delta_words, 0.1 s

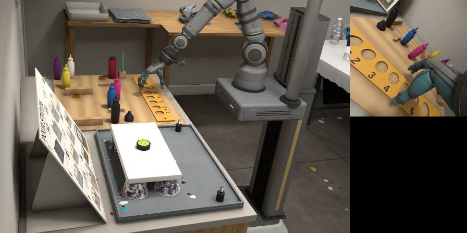R -28 687 1611, 0 100 0, -95 0 -30, 78, tips 13 -6 105, 18 85 106, 4 84 105. Base. Camera 741, 5 45 89, 100 -10 0

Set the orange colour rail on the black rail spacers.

R right 1 down 30 near 1 tipaway 0t500500500i500500500m500500500
